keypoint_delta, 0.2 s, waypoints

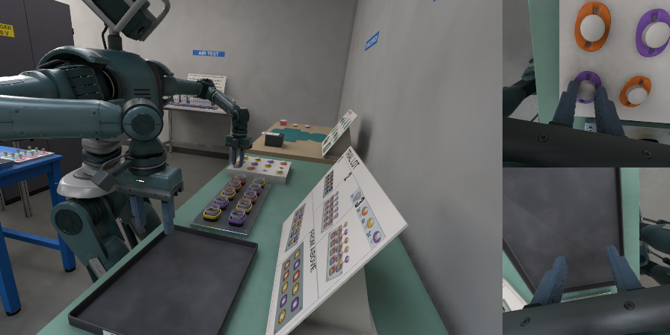R -170 283 467, 3 99 11, -97 0 24, 50. L -35 362 1153, -1 100 0, 93 0 -36, 22. Base. Camera 414, 2 31 95, 100 -7 0

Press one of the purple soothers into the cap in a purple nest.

L499489499493500506511500498 B500500500
